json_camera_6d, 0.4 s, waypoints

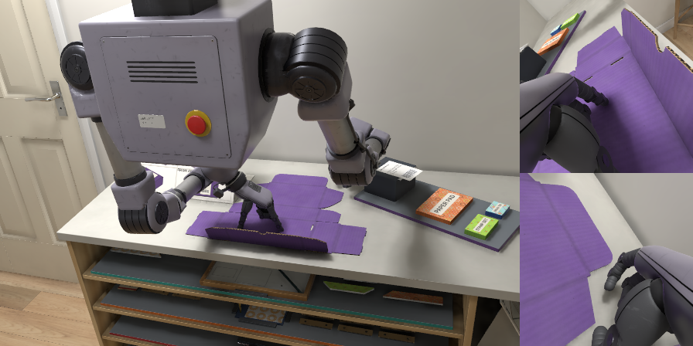R 257 37 1602, 10 94 33, -21 -31 93, 28, tips 15 17 108, 24 76 110, 5 43 74, -11 40 66, -27 37 59. L 4 153 1462, 9 89 45, -99 2 17, 74, tips 16 14 122, 26 -105 124, 5 -44 74, -11 -40 66, -27 -37 60. Base. Camera 829, -9 -88 -47
{"right": {"position": [0.257, 0.037, 1.602], "rotation": [-0.973, 0.166, -0.161, -0.206, -0.307, 0.929], "gripper": 0.028, "thumb": [0.015, 0.017, 0.108], "index": [0.024, 0.076, 0.110], "middle": [0.005, 0.043, 0.074], "ring": [-0.011, 0.040, 0.066], "little": [-0.027, 0.037, 0.059]}, "left": {"position": [0.004, 0.153, 1.462], "rotation": [-0.142, 0.464, -0.875, -0.985, 0.017, 0.169], "gripper": 0.074, "thumb": [0.016, 0.014, 0.122], "index": [0.026, -0.105, 0.124], "middle": [0.005, -0.044, 0.074], "ring": [-0.011, -0.040, 0.066], "little": [-0.027, -0.037, 0.060]}, "base": [0.000, 0.000, 0.000]}

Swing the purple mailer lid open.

{"right": {"position": [0.260, 0.040, 1.605], "rotation": [-0.973, 0.171, -0.153, -0.201, -0.316, 0.927], "gripper": 0.028, "thumb": [0.015, 0.017, 0.108], "index": [0.023, 0.076, 0.110], "middle": [0.005, 0.044, 0.074], "ring": [-0.011, 0.040, 0.065], "little": [-0.027, 0.038, 0.059]}, "left": {"position": [0.004, 0.165, 1.467], "rotation": [-0.134, 0.460, -0.878, -0.987, 0.012, 0.157], "gripper": 0.059, "thumb": [0.013, 0.006, 0.124], "index": [0.026, -0.105, 0.125], "middle": [0.005, -0.043, 0.075], "ring": [-0.011, -0.040, 0.066], "little": [-0.027, -0.037, 0.060]}, "base": [0.000, 0.000, 0.000]}
